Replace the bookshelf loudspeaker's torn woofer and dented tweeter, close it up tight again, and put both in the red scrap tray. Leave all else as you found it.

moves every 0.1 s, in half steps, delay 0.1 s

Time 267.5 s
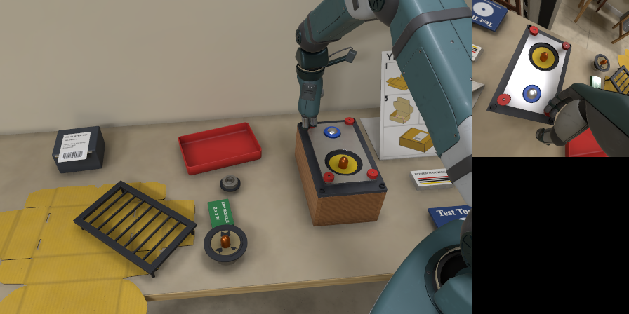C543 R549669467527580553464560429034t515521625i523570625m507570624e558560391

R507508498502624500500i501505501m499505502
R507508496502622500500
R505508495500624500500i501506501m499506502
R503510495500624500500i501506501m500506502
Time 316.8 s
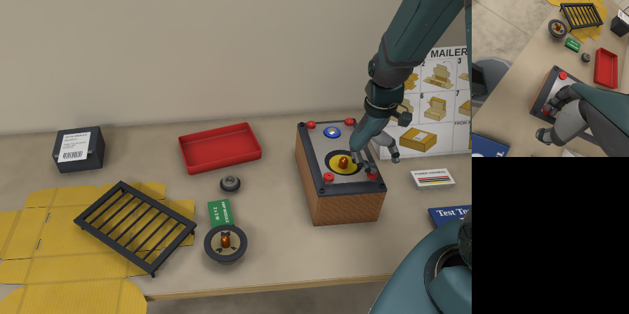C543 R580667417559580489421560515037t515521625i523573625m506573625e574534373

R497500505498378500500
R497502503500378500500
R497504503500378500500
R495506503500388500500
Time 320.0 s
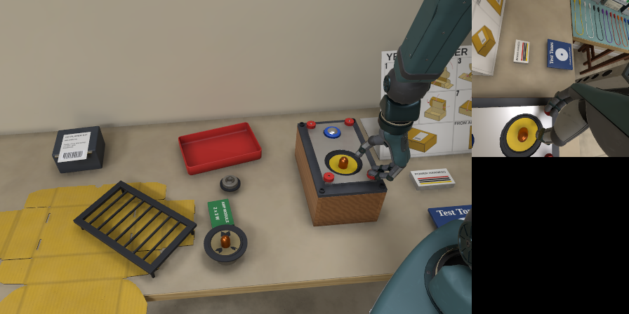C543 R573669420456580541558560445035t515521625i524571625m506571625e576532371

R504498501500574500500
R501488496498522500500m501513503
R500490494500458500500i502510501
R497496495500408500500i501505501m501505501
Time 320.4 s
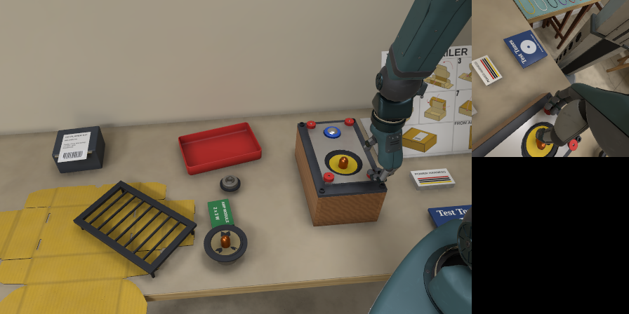C543 R575668422483580558523560424041t515521625i524577626m506577627e575531370

R497500495500386500500i500500501m500500499
R497502497500380500500i500497500m500497499
R499502498500378500500i500496500m500494499
R499500496500378500500i499495499m500492498
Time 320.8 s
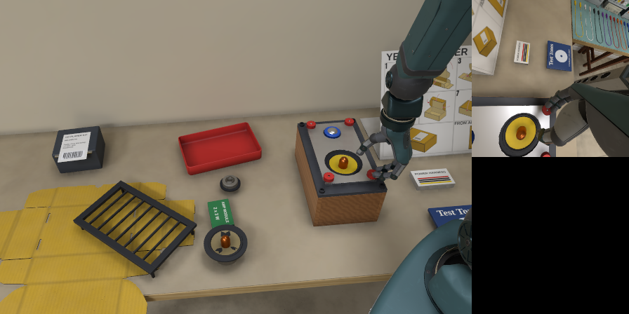C543 R573667419447580529570560461045t515521625i525581627m507581627e577531369

R500500494502380500500i499493499m500493498
R501500494502388500500i499494499
R501500496500428500500
hold
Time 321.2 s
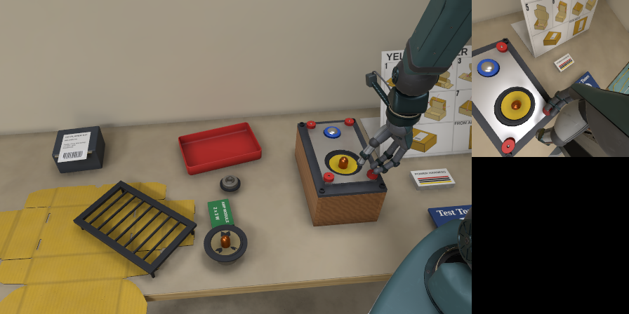C543 R573667416444580478575560529038t515521625i524574626m507573625e579532371

R500500500500496500500
hold
R500500500
R500500500500492500500
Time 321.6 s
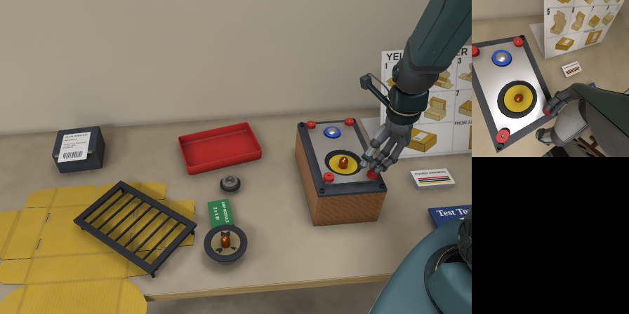C543 R573667416447580472571560537037t515521625i524573625m507573625e579532371

R500500498500452500500
R503500497500406500500
R505500497500384500500
R505500497500380500500
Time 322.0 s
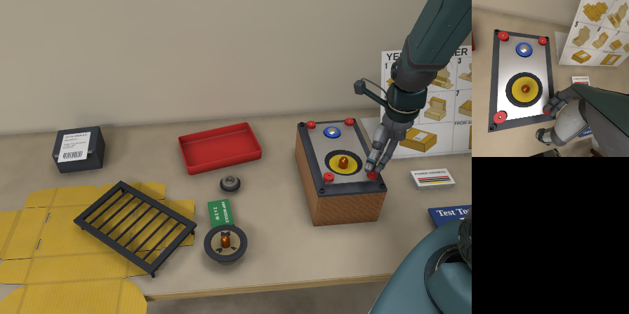C543 R574667414465580451547560565037t515521625i524573625m507573625e579533372

R505500497500380500500
R506500500500380500500
R506500501500378500500
R505500503500378500500
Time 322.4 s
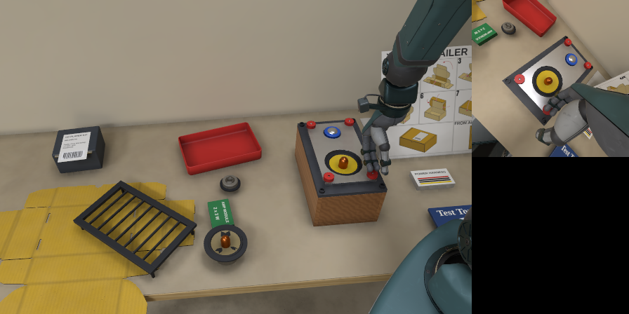C543 R577667414516580442479560577037t515521625i524573625m507573625e578534374

R505500503500380500500
R503500503500380500500
R503500505500380500500
R502500507500380500500
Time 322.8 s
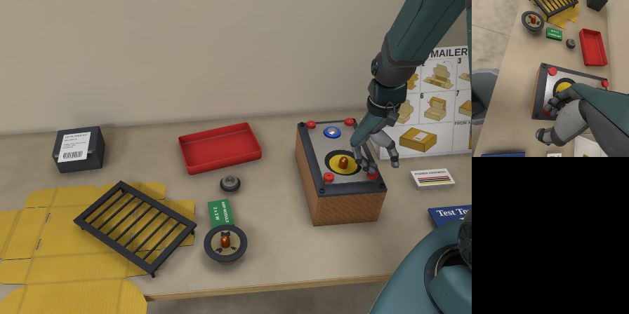C543 R580667416555580476427560531037t515521625i524573625m507573625e575534374

R500500506500380500500
R499500506500378500500
R497500505500378500500
R497502503500380500500
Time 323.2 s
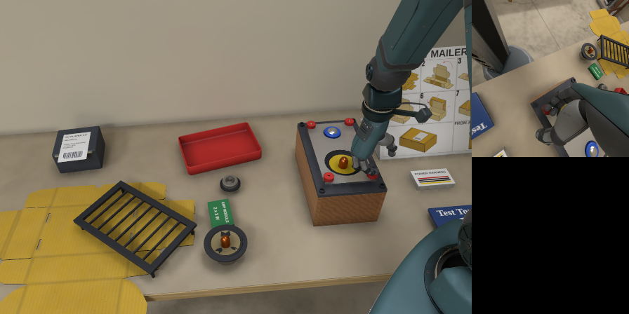C543 R579667419553580529430560463037t515521625i524573625m507573625e573533372

R497502503500380500500
R495506503500386500500
R497514503500428500500
R499520504500482500500
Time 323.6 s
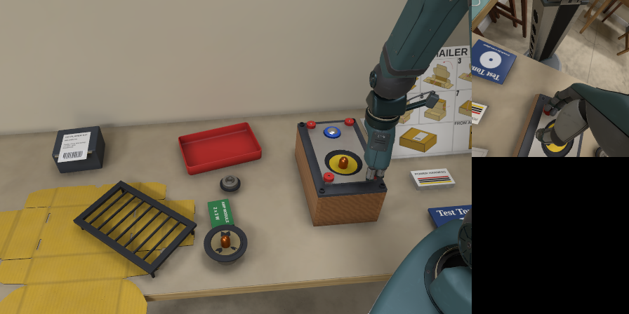C543 R577668421515580559480560423037t515521625i524573625m507573625e573532370

R503516503500546500500
R505510503500596500500
R507508504500618500500i500504501m500503502
R508508502500622500500i500505501m500504502
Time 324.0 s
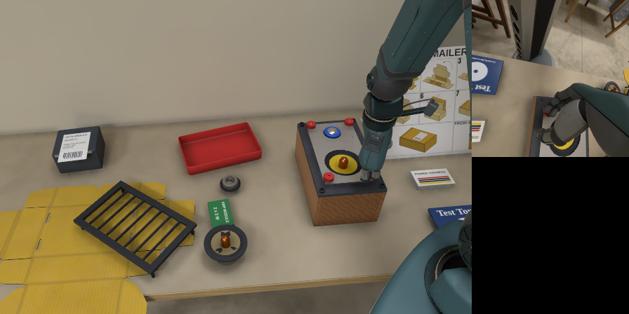C543 R578670420537580547451560437033t515521625i523569625m507569624e573534373

R507508498502622500500i501506501m500505503
R507508496502624500500m500506503
R505508495500624500500i501507501
R503508495500624500500m500507503
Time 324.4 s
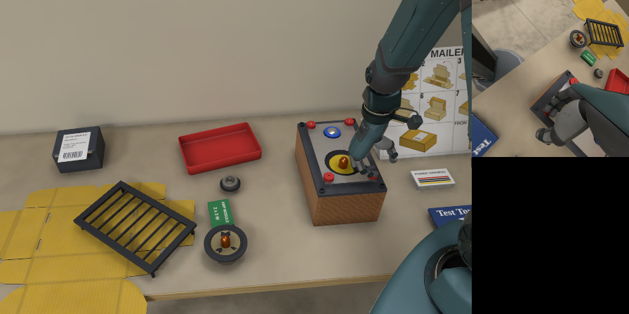C543 R580670417560580501420560498033t515521625i523570625m506569624e573535374

R501510494500624500500i501508502
R500510494500622500500m500508503
R500510494500622500500
R498510493500624500500i501510501m499509502
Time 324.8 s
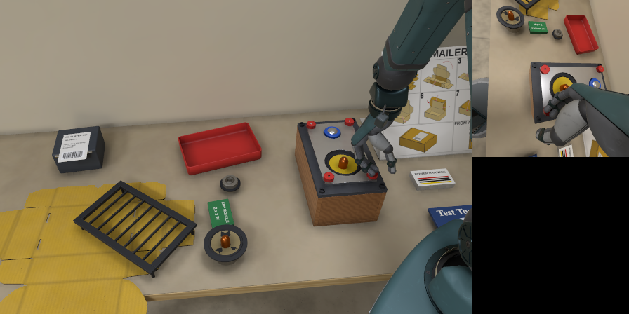C543 R578670414539580454449560561033t515521625i523569625m507570625e576536375

R497510495500624500500m499509502
R495510497498624500500i501511501m499510502
R494510499498624501500
R494510500498624501500i502511501m500510503
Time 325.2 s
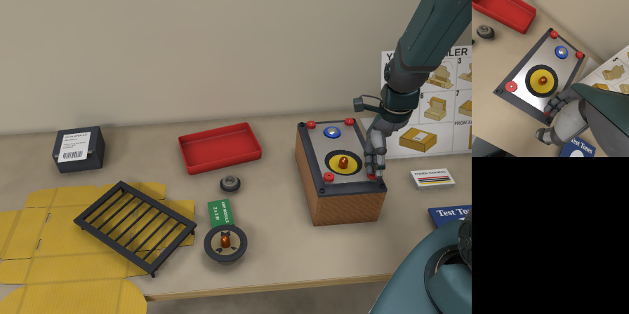C543 R575670413488580442516560579034t515521625i523570625m506570625e578535375

R495510503498624501500i502512501m500511503
R495510503498624501500
R497510505498624501500i502513501m500512503
R497510505498624501500
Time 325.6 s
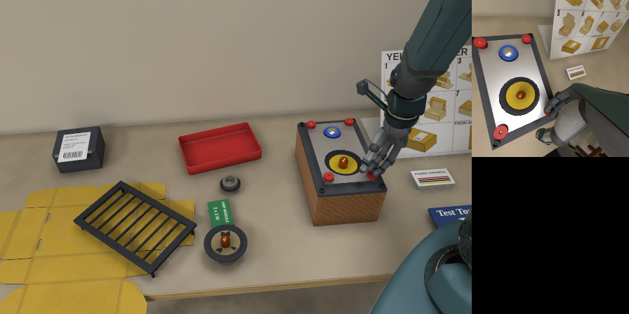C543 R573670415450580467566560545034t515521625i523570625m506570625e579534373

R499510506498622501500i502513501m500513503
R500512508498624501500i502513501
R500512506498624500500
R502512507498622500500m500513503
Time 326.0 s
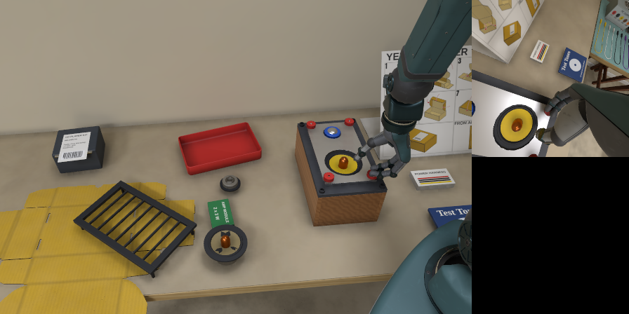C543 R572669419443580518576560476035t515521625i523571625m506571625e578532371

R505512505498622500500i502513502m500513503
R505510505500614500500
R504498501500574500500m501513503
R502488499500530500500i503513501
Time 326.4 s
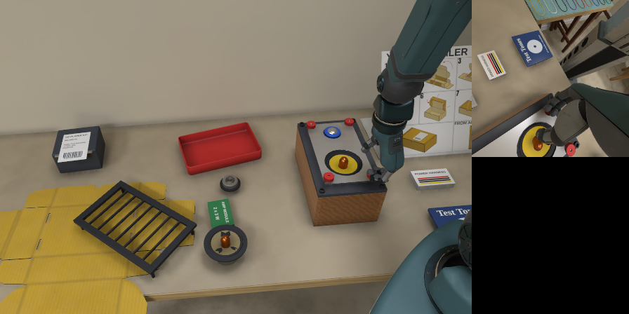C543 R575669422480580557526560425037t515521625i523573626m506573626e575532371

R501490496
Ri501506499m500505500
Ri500501499m500500499
R500502500i499498500m500497499
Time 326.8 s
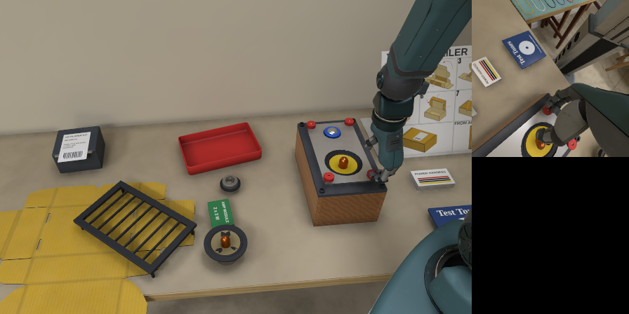C543 R575667421484580558522560423047t515521625i526583626m507583628e575531369

Ri499496500m500495499
Ri499494500m500492499
R498500500500474500500i499493500m500493499
R496500499500426500500i499494500
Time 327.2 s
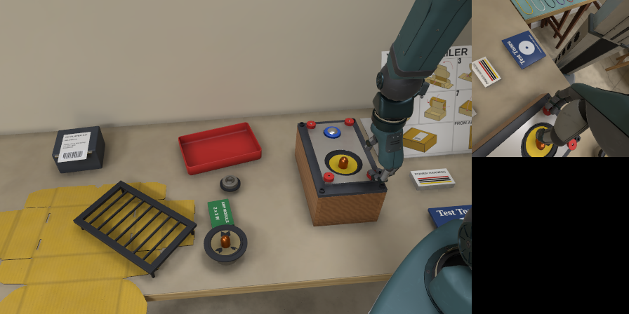C543 R575667421483580558523560423041t515521625i525578626m507576626e575531369

R497500497500392500500i499496499
R499500496500382500500m500499499
R497500495500380500500
R497500495500378500500
